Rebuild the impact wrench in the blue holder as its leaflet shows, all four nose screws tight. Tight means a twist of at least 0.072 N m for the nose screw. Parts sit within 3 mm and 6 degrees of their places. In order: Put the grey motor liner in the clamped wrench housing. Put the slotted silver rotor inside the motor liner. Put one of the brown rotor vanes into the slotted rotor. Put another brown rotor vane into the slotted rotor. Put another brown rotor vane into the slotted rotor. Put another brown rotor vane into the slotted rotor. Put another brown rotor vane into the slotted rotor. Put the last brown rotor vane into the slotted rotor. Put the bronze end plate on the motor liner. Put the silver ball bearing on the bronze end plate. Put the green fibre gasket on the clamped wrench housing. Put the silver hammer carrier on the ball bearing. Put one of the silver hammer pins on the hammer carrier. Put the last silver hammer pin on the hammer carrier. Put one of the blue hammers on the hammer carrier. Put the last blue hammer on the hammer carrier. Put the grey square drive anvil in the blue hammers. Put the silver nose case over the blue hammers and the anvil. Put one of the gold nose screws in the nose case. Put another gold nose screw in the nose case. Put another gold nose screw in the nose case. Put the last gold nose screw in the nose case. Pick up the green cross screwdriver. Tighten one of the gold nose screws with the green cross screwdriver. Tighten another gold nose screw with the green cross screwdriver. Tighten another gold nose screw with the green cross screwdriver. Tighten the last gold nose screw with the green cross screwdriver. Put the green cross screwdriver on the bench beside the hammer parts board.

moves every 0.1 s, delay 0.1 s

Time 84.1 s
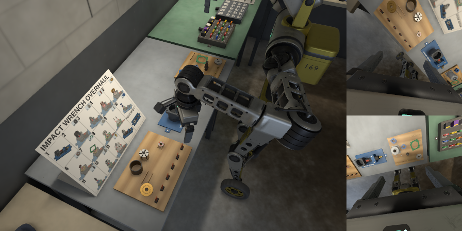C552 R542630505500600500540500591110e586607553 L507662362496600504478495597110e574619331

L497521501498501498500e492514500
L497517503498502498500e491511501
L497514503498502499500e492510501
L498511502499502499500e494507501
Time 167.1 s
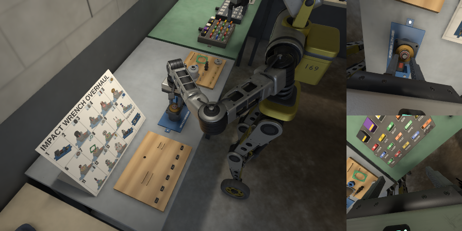C552 R593685579500600500581500559110e665634572 L503704428500600501408499540031e529646362

L519500549503498501500
L519501550503498501500
L519501550503497501500
L520501550503497501540
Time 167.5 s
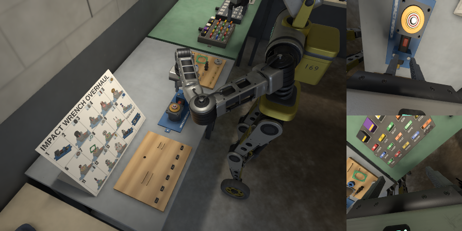C552 R593685579500600500581500559110e665634572 L511704449498600505407497537031e522650378

L520501550504498501540e490505541
L519501550504498501540
L519501550504498501540
L520502550503498501540
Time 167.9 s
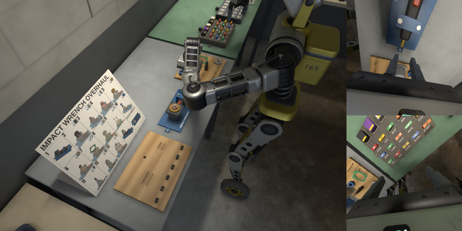C552 R593685579500600500581500559110e665634572 L520705472497599510406493533032e519653397

L520501549503497501530
L519500550504497501500
L519501550504498501500
L520501550504498501500
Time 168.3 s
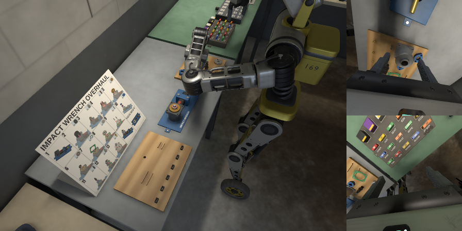C552 R593685579500600500581500559110e665634572 L529705494495599514405491529075e521655418

L520501550504498501500
L519501550504498501500
L519501550504497501500
L518503548503497501500
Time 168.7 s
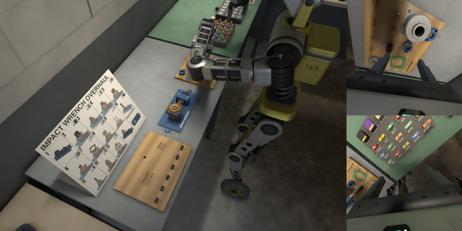C552 R593685579500600500581500559110e665634572 L538706517493598519404488525075e529655438

L515515539503498501500
L511527528
L505529514
L501523504501500500500
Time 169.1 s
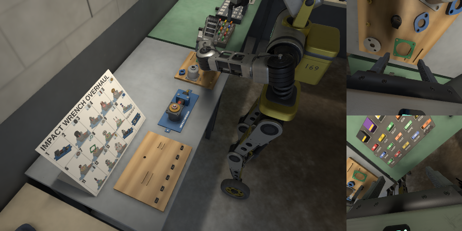C552 R593685579500600500581500559110e665634572 L544714532492597521403487522075e538658449

L499513499
hold
hold
hold
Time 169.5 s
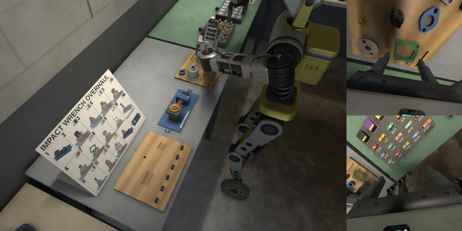C552 R593685579500600500581500559110e665634572 L544718532492597522403487522075e539659449

L498506501
L497512501
L497514501
L498512501
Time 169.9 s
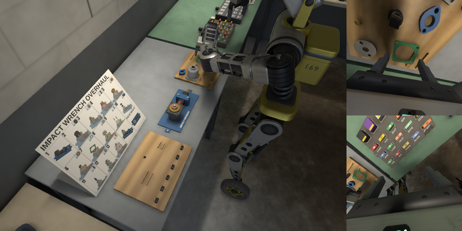C552 R593685579500600500581500559110e665634572 L543722532492597522403487521075e540661449

L499507500
hold
L499502500500500501484
hold
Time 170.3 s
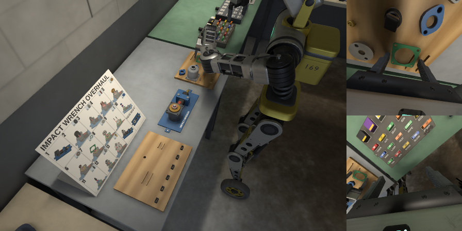C552 R593685579500600500581500559110e665634572 L543724533492597522403487522074e540661449

L499502500
hold
L499498500
L499490500
L500477501
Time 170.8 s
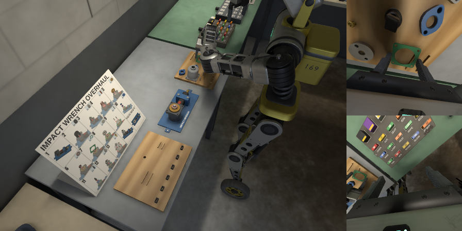C552 R593685579500600500581500559110e665634572 L543723533491597522403486522066e539661449

L501465500
L496463491500501499500
L490470476
L486481462499502499500
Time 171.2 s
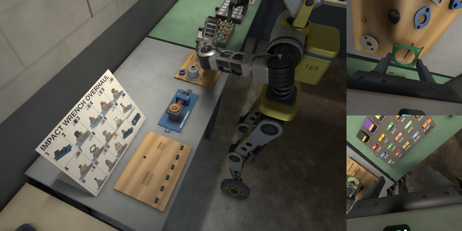C552 R593685579500600500581500559110e665634572 L542710531491597523403486522066e536655447

L484490454498503498500e476502459
L482496451498503498500
L481498451499502498500
L481498450499502498500
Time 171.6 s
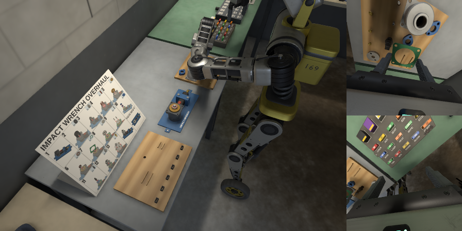C552 R593685579500600500581500559110e665634572 L534704510494597522404489526066e523655424

L482498450498503498500
L482498451498503498500
L482498451498503498500
L481498450499503498500
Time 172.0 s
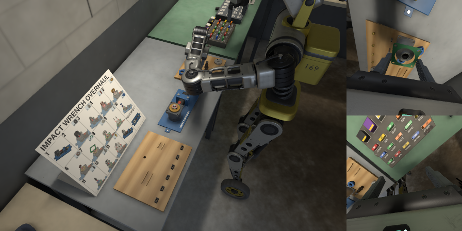C552 R593685579500600500581500559110e665634572 L526703488497598520405491530066e519654402

L481498450499503498500
L482498451499502498500
L482497451498502498500
L481497451498503498500
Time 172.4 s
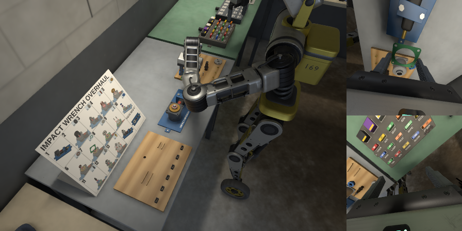C552 R593685579500600500581500559110e665634572 L518702468500598520406494533066e520652385

L481498451499503498500
L482497451499502498500
L482497451499502498500
L482497452499503499500
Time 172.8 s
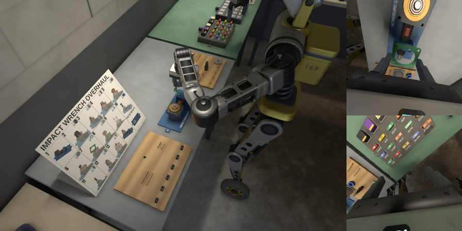C552 R593685579500600500581500559110e665634572 L509700444505598518407498538066e528647363

L483498455498502499500
L487502465498501499500
L492509480499501499500
L496510491
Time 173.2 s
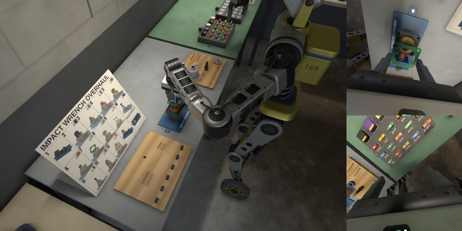C552 R593685579500600500581500559110e665634572 L503700427507598516408500540066e534645355

hold
hold
hold
L499501500501500499500
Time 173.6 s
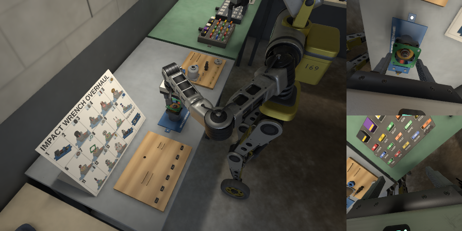C552 R593685579500600500581500559110e665634572 L502703425507599516409500541066e534645354

L499502500
L500504500
L500505500
L500507500
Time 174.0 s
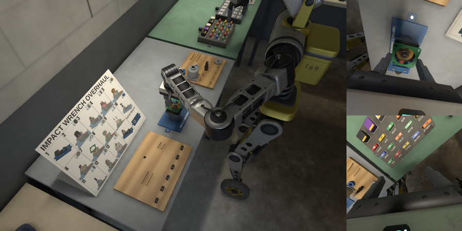C552 R593685579500600500581500559110e665634572 L502704425508598516409501541066e535646354

L500509500
L500511500
L500512500
L500508500
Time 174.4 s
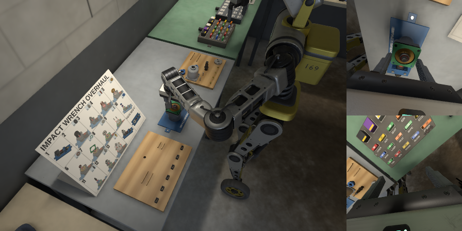C552 R593685579500600500581500559110e665634572 L502709425508598516409501541066e535647355

hold
hold
L500500499500500500514
L500500500500500500506
hold
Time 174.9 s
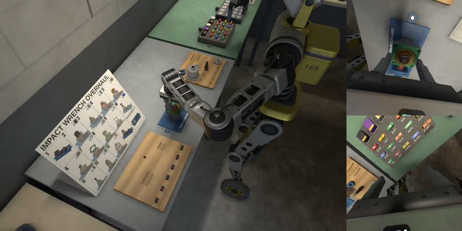C552 R593685579500600500581500559110e665634572 L502709425508598516409501541075e535647355

L500500500
L500499500
L501491501
L504482506
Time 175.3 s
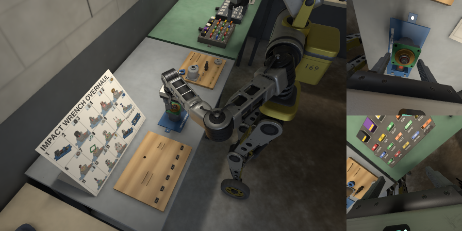C552 R593685579500600500581500559110e665634572 L502708425508598516409501541072e534647355

L513484520501500500500
L522491535502500499500
L526496542e485506522
L527499544501500499500e484506525
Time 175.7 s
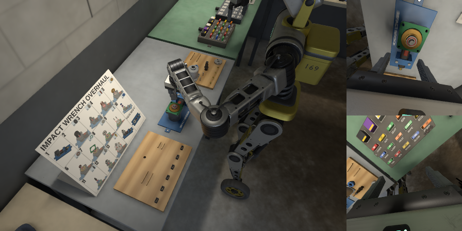C552 R593685579500600500581500559110e665634572 L510703438509598518409501540072e530648360

L528500544502500500500
L529500544502500500484
L528500545502500499500
L528500545
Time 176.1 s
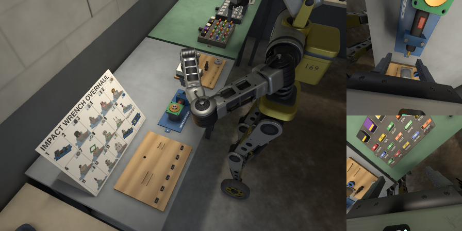C552 R593685579500600500581500559110e665634572 L523703458509597520409500540056e524652375

L528500544502500499500
L528500544
L528500544502500500500
L528499544
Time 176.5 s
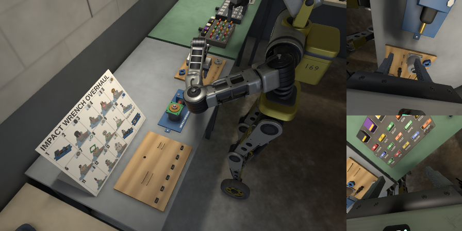C552 R593685579500600500581500559110e665634572 L534703475510597522409501540056e520656389

L528499544502500499500
L528500545
L529500544502500499500
L528500544
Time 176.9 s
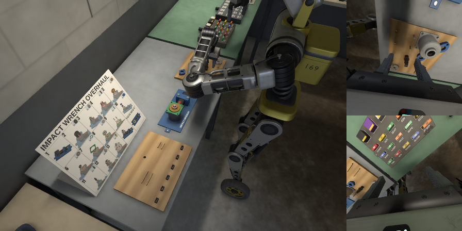C552 R593685579500600500581500559110e665634572 L548703498511596524409501541056e522659415

L528500544502500500500
L528500544502500500500
L528501544502500499500
L527505542502500499500
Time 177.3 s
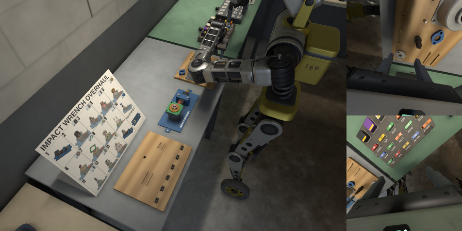C552 R593685579500600500581500559110e665634572 L561703517512596526409501540056e529659436

L520520531502500500500
L511534518
L504533508
L501524502
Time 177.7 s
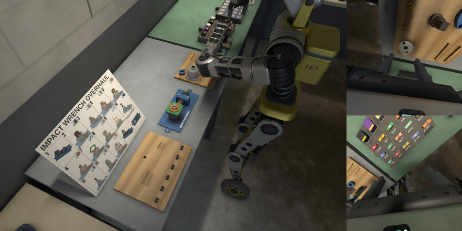C552 R593685579500600500581500559110e665634572 L567714527512595528409500540056e537663444

L500513499
L499504499
hold
hold
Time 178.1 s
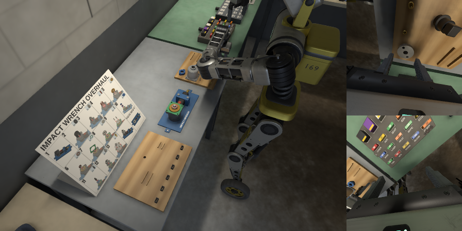C552 R593685579500600500581500559110e665634572 L567718527512595528409500540056e537665443

L499507500
L499514500
L499516500
L500513501
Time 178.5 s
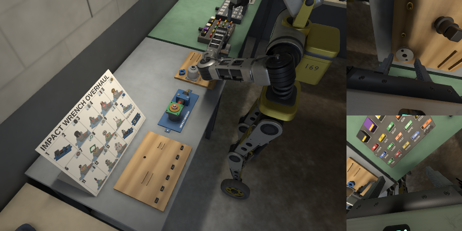C552 R593685579500600500581500559110e665634572 L567723527512595528409500540056e538667443

L500508500
L500503500501501500500
L500500500
L500500500500500500483
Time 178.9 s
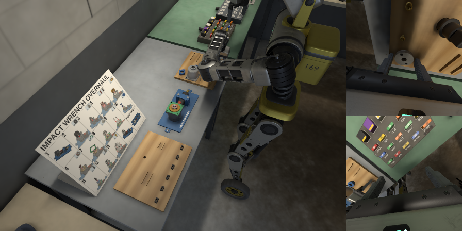C552 R593685579500600500581500559110e665634572 L567725527513595529409500541056e538668443

L500500500
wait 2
L500498500
L500492500
L500484500
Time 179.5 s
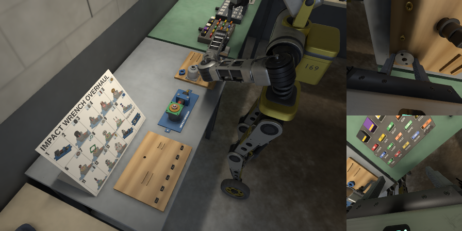C552 R593685579500600500581500559110e665634572 L567724527512595528409500541047e538667443

L500473499
L498465497
L490470484500502500500
L481479470500505499500
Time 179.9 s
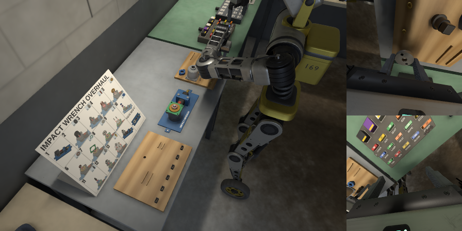C552 R593685579500600500581500559110e665634572 L566712526512595529409499541047e533662440

L475488461500506499500
L474493458499506500500
L474495458499506500500
L473496458500506500500
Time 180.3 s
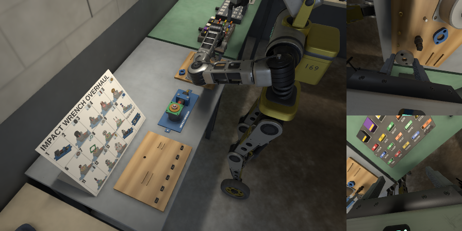C552 R593685579500600500581500559110e665634572 L556707511515595527412500548047e526660427

L473497457500506500500
L473496457499506500500
L473495458499506500500
L474496458500506500500
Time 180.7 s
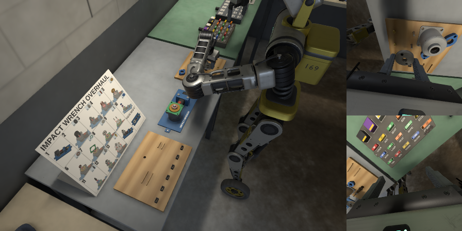C552 R593685579500600500581500559110e665634572 L543705489517595526418500557047e520657402

L474496457500506500500
L474496457500506500500
L474496458499506500500
L473496458499506499500
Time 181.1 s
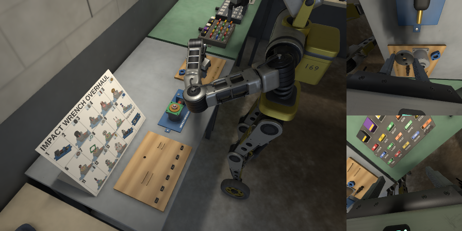C552 R593685579500600500581500559110e665634572 L531703470519595524423499564047e521654383

L473495458500506500500
L473496458500506500500
L474496458499506500500
L474496458499506500500
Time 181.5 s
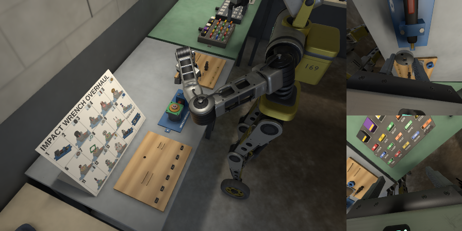C552 R593685579500600500581500559110e665634572 L519701451522595522430500571047e526650368

L473495458500506500500
L474495458500506500500
L475496460500506500500
L478498465500505500500
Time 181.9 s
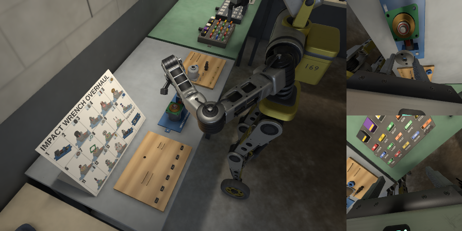C552 R593685579500600500581500559110e665634572 L507699433524595520437500577047e531646359

L486505477499504500500
L493510489
L497508496
hold
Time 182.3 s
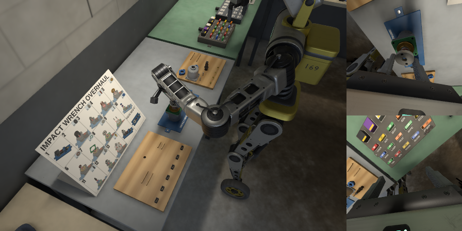C552 R593685579500600500581500559110e665634572 L502701424525595518440500580047e532646357

hold
hold
L500501501500502500500
L501502501500504501500
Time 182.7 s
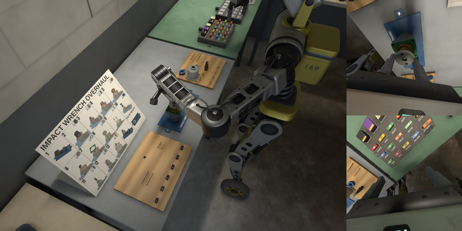C552 R593685579500600500581500559110e665634572 L502702424525595518441500581047e532646357

L501504500
L500505500
L499506500
L500506500
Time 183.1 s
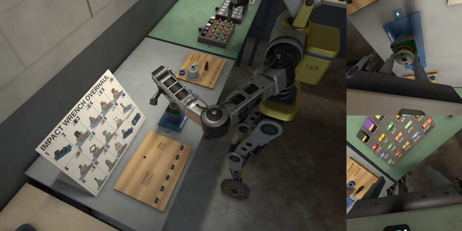C552 R593685579500600500581500559110e665634572 L502704424525595517443500582047e532647358

L500503500
hold
hold
L500500500500500500514
L500500500500500500506
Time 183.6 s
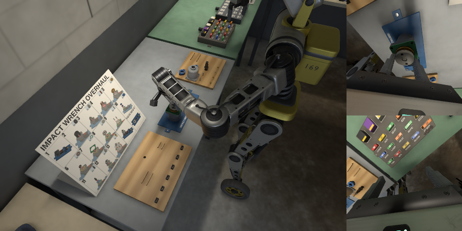C552 R593685579500600500581500559110e665634572 L502705424525595517443500582047e532647358

hold
hold
L500495500
L500486500
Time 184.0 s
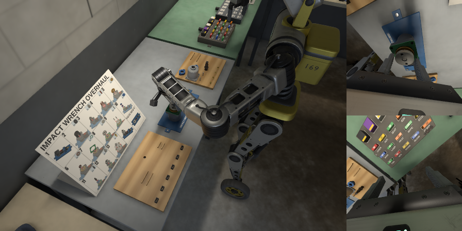C552 R593685579500600500581500559110e665634572 L502705424525595517443500582053e532647358

L504482508500501501500
L512484523499502502500
L519489534498503503500
L521495540498504504500e486500521
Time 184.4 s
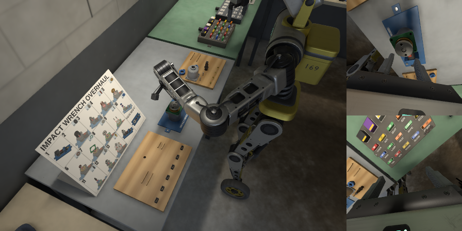C552 R593685579500600500581500559110e665634572 L505698431523596516445499583053e529646361

L523500542498504504500
L523501542498504505500
L522500542497504505467
L522500542497504504500
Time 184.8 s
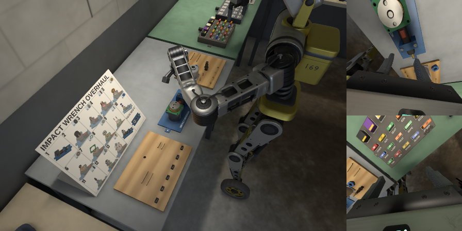C552 R593685579500600500581500559110e665634572 L516698449517598511450499587053e522648375

L523500542498504504500
L523500542498504505500
L523500542498504505500
L522500542498503504500
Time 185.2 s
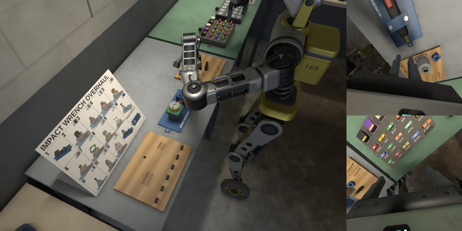C552 R593685579500600500581500559110e665634572 L525698466511599506455499589020e519649390

L522500542498504504500
L522500542498504504500
L522504541498504504500
L521511539498504505500
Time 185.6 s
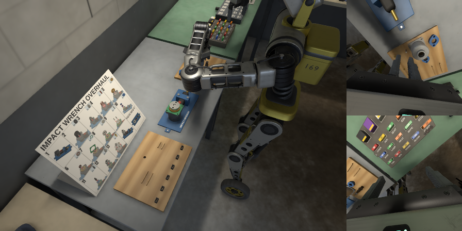C552 R593685579500600500581500559110e665634572 L536698487504600502461500592020e519649418

L516521530499503504500
L508533516
L503536505
L501528500
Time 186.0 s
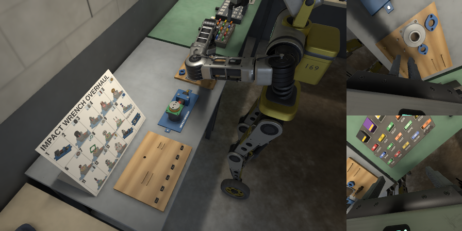C552 R593685579500600500581500559110e665634572 L542709497500600500464500593020e524654428

L500516499
L499506500
hold
hold
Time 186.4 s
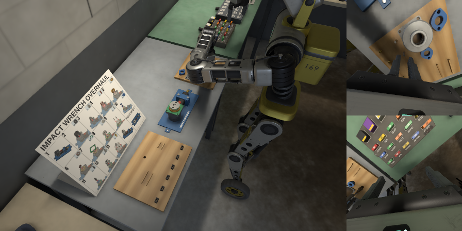C552 R593685579500600500581500559110e665634572 L542715498500600500464500593020e524656428

hold
L500506500500500500494
L499512499
L499514500
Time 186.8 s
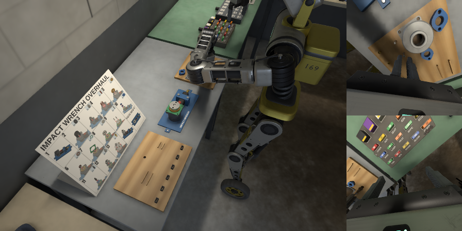C552 R593685579500600500581500559110e665634572 L542718497500600500464500593014e525657427

L499513500
L501512500
L500511500
hold
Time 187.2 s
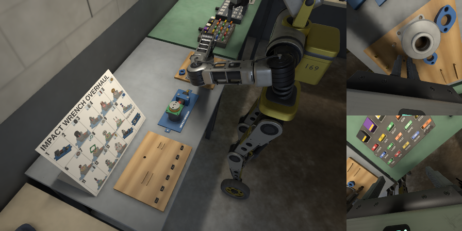C552 R593685579500600500581500559110e665634572 L541723497500600500464500593014e526660427

L500502500
L500500500500500500486
hold
hold
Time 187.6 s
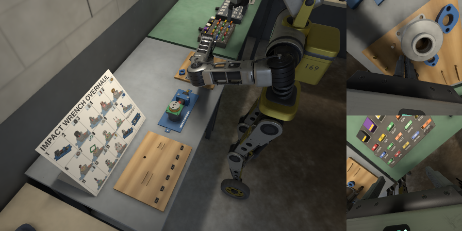C552 R593685579500600500581500559110e665634572 L541724497500600500464500593005e526660427

L500500500
L500499500
L500493500
L500486500
L500481500
